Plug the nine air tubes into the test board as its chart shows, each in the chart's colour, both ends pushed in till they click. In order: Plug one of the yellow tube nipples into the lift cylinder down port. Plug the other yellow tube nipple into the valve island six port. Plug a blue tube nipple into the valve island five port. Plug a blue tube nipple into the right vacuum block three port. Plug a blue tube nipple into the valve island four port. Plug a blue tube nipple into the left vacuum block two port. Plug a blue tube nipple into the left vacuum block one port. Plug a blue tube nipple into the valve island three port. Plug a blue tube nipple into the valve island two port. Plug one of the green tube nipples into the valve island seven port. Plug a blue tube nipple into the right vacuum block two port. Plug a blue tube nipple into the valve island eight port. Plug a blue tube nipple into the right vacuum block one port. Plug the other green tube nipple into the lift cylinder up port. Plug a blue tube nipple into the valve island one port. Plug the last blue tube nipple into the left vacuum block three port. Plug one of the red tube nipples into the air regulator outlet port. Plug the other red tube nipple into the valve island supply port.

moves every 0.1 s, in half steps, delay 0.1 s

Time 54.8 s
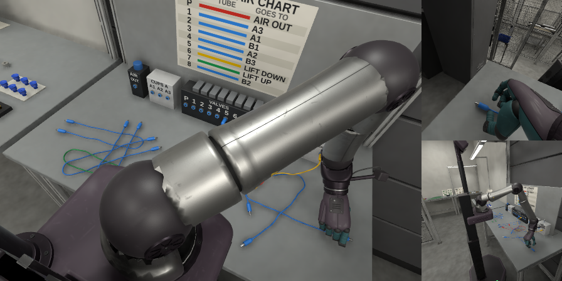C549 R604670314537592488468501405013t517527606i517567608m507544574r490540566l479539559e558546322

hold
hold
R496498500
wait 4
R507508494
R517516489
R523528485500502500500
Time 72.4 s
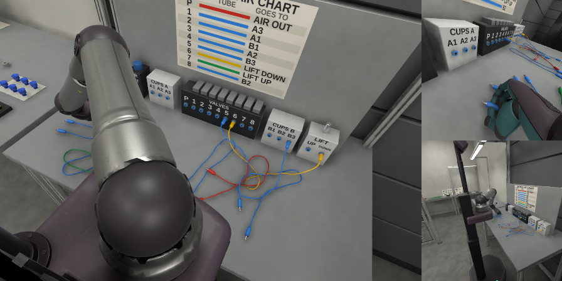C549 R428677415505592539599499489000t518535605i519557607m506544565r490540558l479539553e448567363

R504474495
R512448496500502500500m500501498r499501499l500501499
R527416495500506494500t501511495i502489494
R548398492499512487500t501506497i501493496r500501498l500501499
R578402487497518480500r500501499l500501499
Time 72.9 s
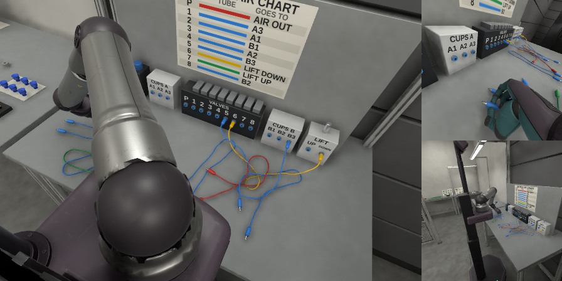C549 R430669415507592539599498487001t518535606i519556607m506545563r490541557l478541551e451559363

R603418483495520474500
R625442479493522472500t501509496i502491495r500501500l500501500
R636460479493522472500t501510495i502489494
R643474477493522474500t501512494i502488493
R644484475493522474500t501514493i503487492
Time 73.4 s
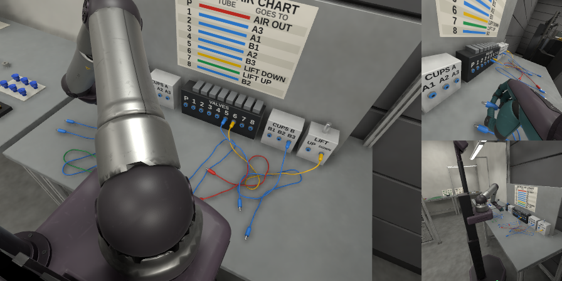C549 R451656411526590534595482475001t518535606i519556607m506545563r490543556l478542551e460550364

R646490476493520478500t501509495i501490494r499501499
R646494476493518478500t501506497i497494496e548490508
R646496476494514483500
R646500476495512485500i501494497
R647504478495510490500
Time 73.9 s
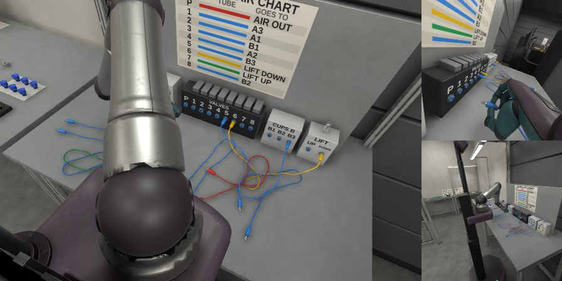C549 R480654407543587525588467465001t518535606i518557607m506545563r489543555l478542551e471548366

R645512484
R632530494498504495500
R616544505
R585546517
R561536525
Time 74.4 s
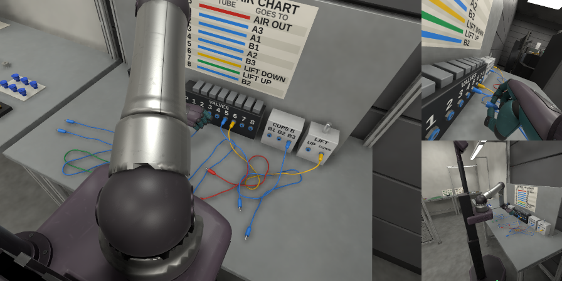C549 R507659405547585522585463462001t518535606i518557608m506545563r489543555l478542551e482550368

R533520521t501508496i502492495
Rt501506497i501493496
hold
hold
hold
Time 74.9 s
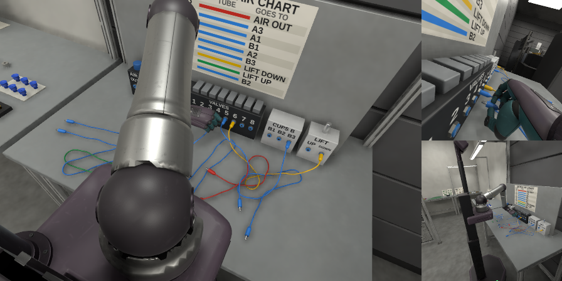C549 R512663409548585522585462462001t518535606i519557607m506545563r489543555l478542551e484553368

hold
hold
R504500506
R507500511497502501500
R509502516
R509500516
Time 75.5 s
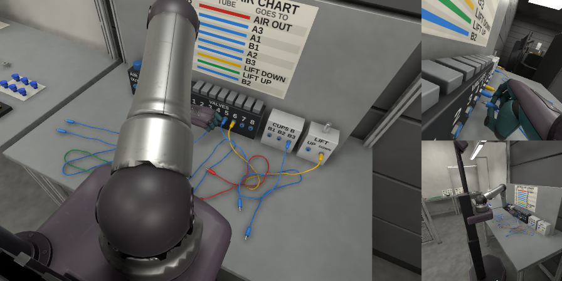C549 R513663411547586520584462462001t518535606i519557607m506545563r489543555l478542551e484554368

R508500514
R507498515
R507498515
R508498518
R507498520t501507497
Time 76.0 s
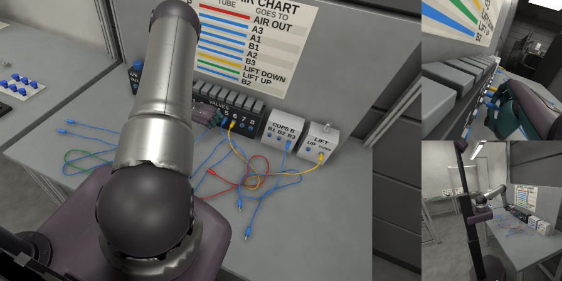C549 R514663413547586520584462462001t518535606i519557607m506545563r489543555l478542551e485556369

R507498520t501508496i502491495
R507498520t502510495i502489494
R507498520t503511495i503488493
Rt503513494i503486492
R504498512t503514493i503485490
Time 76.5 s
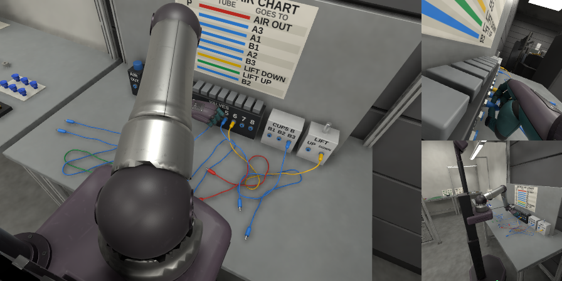C549 R515663416548586520584462462000t517536605i518557607m506545563r489543555l478542551e485557369

R504498512502498501500
hold
Ri503484490
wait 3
R502498507t503507497i502492496
R499498502t500500499i500499500
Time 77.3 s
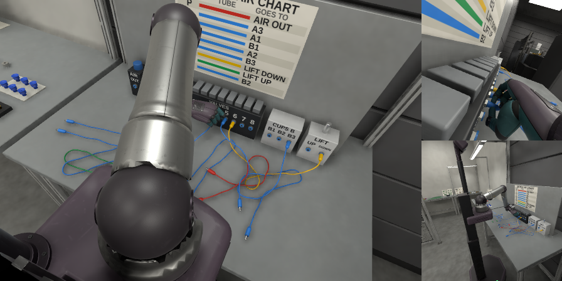C549 R515663416547586520585462462000t516536605i518557607m506545563r489543555l478542551e485557369

R498498499t500498501i500502500
R497498497t500496501i499503500
Rt500493499i499508499m500499503r500499502l500499501
R496496492t501493501i499508500m500499507r501496504l501497503
R490480488m500498507r500499505l500499504
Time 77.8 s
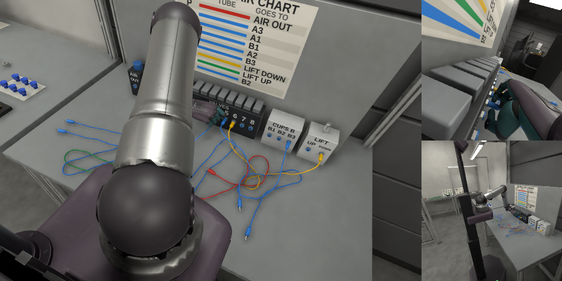C549 R514663416547586521585463462011t516529604i517566607m506544566r490542557l478541552e485557369

R477464483i500502500m500499507r500499503l501499506
R451448477i500499500m500500505r500500506l501499505
R424442476i500499500l501499504
R396450476501500503500m500501502r500500504
R378464478502498505500r500500502l500500501
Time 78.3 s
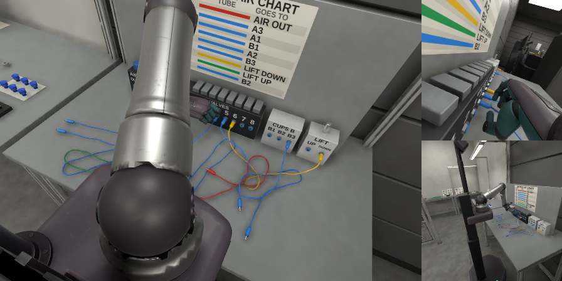C549 R502654412547586521585463462014t517527606i517567608m506544574r490541565l479539559e481549367

R370480481503496510500e437486491
R365492483506496513500e439494492
R364500487507494515500
R363506489509494521500
R363512489511492523500
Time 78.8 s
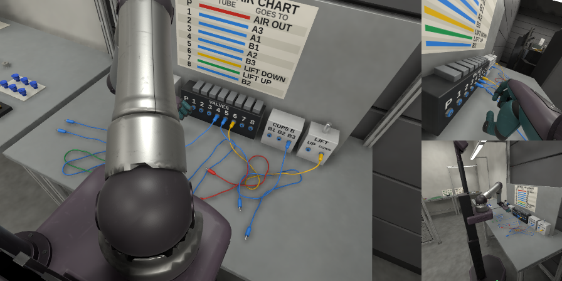C549 R478653410539588526589471464014t517527606i517567608m506544574r490540566l478539559e470547366

R365518490512490526500
R365524490511490528500
R369534489511490528500
R380548489509490527500
R395562488510490525500
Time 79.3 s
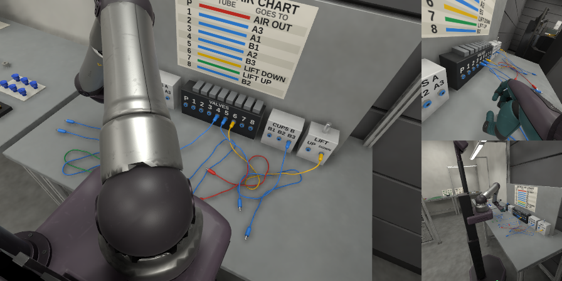C549 R451659409521592534594490468014t517527606i517567608m506544574r490540566l478539559e461550364

R418564491507492520500
R441560491505496515500
R466540494
hold
R495508496
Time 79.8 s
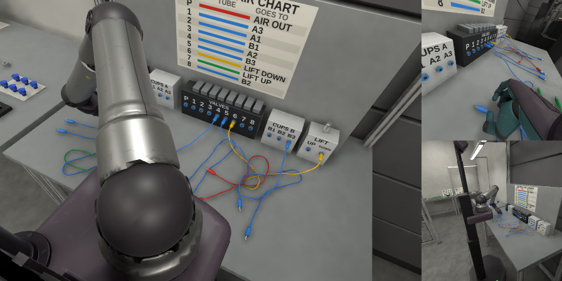C549 R439669408512592538596500471014t517527606i517567608m506544574r490540566l478539559e456558364

hold
hold
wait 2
R504506508
R506516517
R510528525500502500500
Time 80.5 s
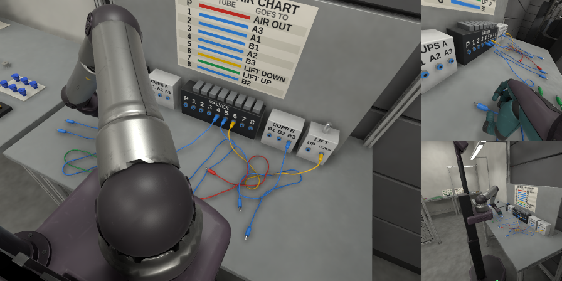C549 R439671410511592537596500471014t517527606i517567608m506544574r490540566l478539559e456559365

R510536525
R508536518
R505530508
R501520503
R501510498
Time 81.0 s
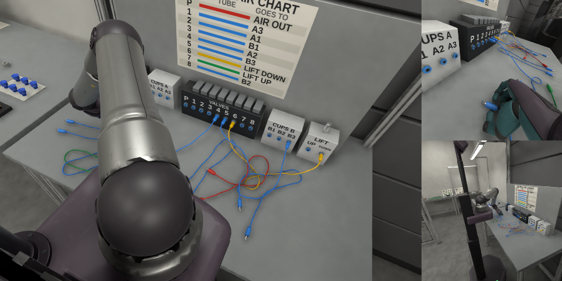C549 R440677413512592537595500470013t517527606i517567608m506544574r490540566l478539559e455566365

hold
hold
Rt500504501i500495500
R502504501
hold
Ri500495501
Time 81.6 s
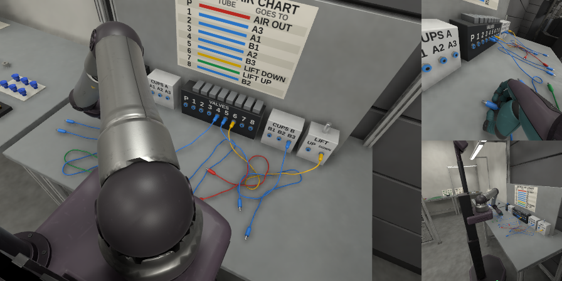C549 R440677413512592537595500470008t517530606i518563607m506544574r490540566l478539559e455566365

Rt500502501
Ri500495501
Rt500503500i501495500
R501504496t500503500i501495500
R501502496t500502499i500498499
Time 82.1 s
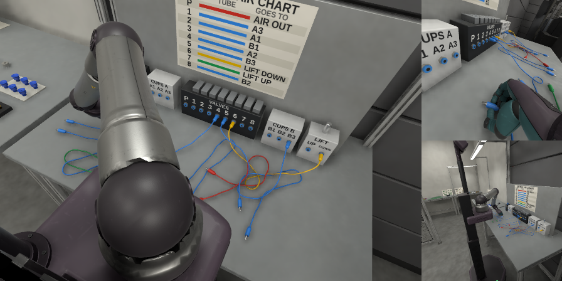C549 R440677413512592537595500470003t518533606i519557608m506544574r490540566l478539559e455566365

R501496496t500508496i501493495m500500498r500500498l500500498
R503480499t501514492i502487491m500500497r500500497l501500497
R504458501t502515492i503486491m500500497
R507428509500506500500t502512495i502488495m500500497r500500497l501501497
R511408515500510500500t501507497i499493497m500500497r500500497e514440497
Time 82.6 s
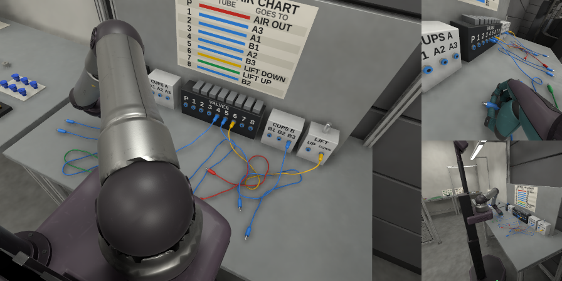C549 R440674414512592537595500470000t518535605i520556607m506544571r490540563l479539557e457563365

R517398530500514500500m500500497l500501498
R522400545500516500500m500500497r500500497l500500498
R533428566500514500500m500500497l500500498
R543464580500512500500
R548508578m500500497r500501498l500501498
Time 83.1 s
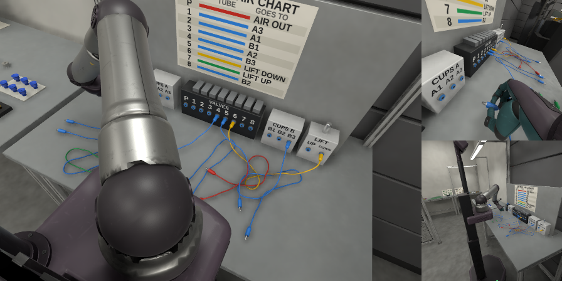C549 R445656424515592536592500461001t518534606i519556608m506544566r490540559l479540553e461556366

R550538566
R543544550m500501498
R535534539m500501498r499501499l500501499
R521518525m500501499
Rr500501499
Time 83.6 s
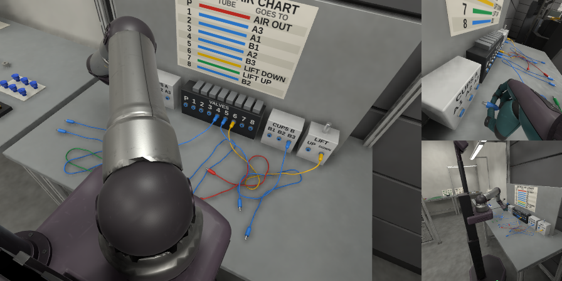C549 R452662434516592535591500459001t518534606i519556608m506545563r490541557l478541551e462566367

Rr500501499
hold
hold
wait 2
R503500503497508501500
R507500509495514502500
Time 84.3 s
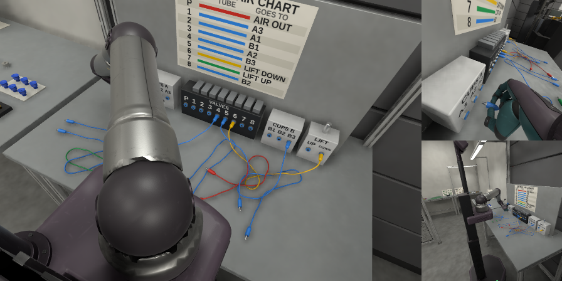C549 R453663435516592536591500459002t518534606i519556608m506545563r490542556l478542551e462567367

R508500512494514504500
R507500511495510502500
R505498508
R505498508
R507498511
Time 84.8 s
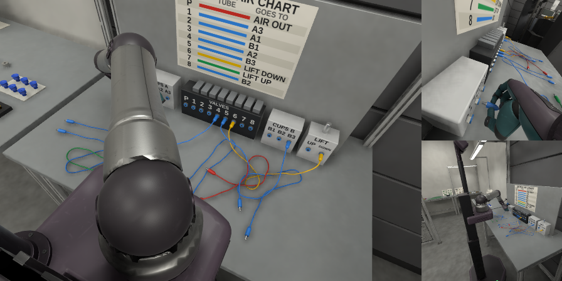C549 R454663438517593531588500453002t518534606i519556608m506545563r490542556l478542551e461573367

R508498514
R509496516
R509496516
R510498519i502492496r500501500
R510498519t502509496i502490495
